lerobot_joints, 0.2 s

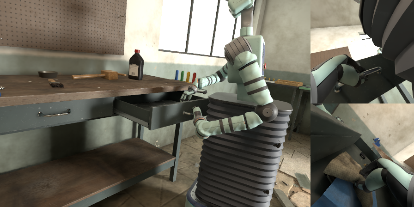R joints 43 49 -68 119 47 -33 21, 365 -10 777, 10 29 -95, 32 90 31, 7, tips 14 31 104, 18 50 105, 3 50 105. L joints -31 3 2 105 148 -86 -80, 238 137 774, 44 -82 -36, -40 17 -90, 0, tips 12 -37 102, 17 -43 104, 3 -36 101. Torso joints 221. Base. Camera -104 1287 1085, 46 -86 -23, -87 -49 9
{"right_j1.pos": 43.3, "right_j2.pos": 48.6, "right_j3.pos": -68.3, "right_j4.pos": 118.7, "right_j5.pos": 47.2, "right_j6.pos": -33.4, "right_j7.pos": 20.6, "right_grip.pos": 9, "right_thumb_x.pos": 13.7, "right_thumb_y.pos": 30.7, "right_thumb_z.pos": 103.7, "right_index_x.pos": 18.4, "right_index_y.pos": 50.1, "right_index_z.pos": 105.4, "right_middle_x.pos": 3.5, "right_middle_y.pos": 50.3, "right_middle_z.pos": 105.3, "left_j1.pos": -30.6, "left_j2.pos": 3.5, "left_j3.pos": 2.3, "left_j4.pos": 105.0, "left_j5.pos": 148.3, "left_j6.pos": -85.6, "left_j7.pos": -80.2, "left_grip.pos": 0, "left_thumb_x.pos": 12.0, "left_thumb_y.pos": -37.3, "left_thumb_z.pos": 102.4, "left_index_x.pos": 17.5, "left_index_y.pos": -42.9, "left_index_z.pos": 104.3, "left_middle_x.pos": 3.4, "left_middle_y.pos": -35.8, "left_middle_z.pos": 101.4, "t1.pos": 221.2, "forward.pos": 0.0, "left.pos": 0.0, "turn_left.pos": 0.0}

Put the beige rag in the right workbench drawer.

{"right_j1.pos": 43.0, "right_j2.pos": 49.0, "right_j3.pos": -68.2, "right_j4.pos": 119.1, "right_j5.pos": 47.1, "right_j6.pos": -33.3, "right_j7.pos": 20.6, "right_grip.pos": 7, "right_thumb_x.pos": 12.7, "right_thumb_y.pos": 26.7, "right_thumb_z.pos": 103.7, "right_index_x.pos": 17.4, "right_index_y.pos": 54.1, "right_index_z.pos": 105.4, "right_middle_x.pos": 3.5, "right_middle_y.pos": 57.3, "right_middle_z.pos": 105.3, "left_j1.pos": -31.2, "left_j2.pos": 3.5, "left_j3.pos": 2.2, "left_j4.pos": 105.8, "left_j5.pos": 148.1, "left_j6.pos": -85.6, "left_j7.pos": -80.1, "left_grip.pos": 0, "left_thumb_x.pos": 17.1, "left_thumb_y.pos": -62.6, "left_thumb_z.pos": 87.3, "left_index_x.pos": 16.0, "left_index_y.pos": -25.4, "left_index_z.pos": 94.2, "left_middle_x.pos": 4.1, "left_middle_y.pos": -33.4, "left_middle_z.pos": 99.2, "t1.pos": 221.4, "forward.pos": 0.0, "left.pos": 0.1, "turn_left.pos": 0.0}
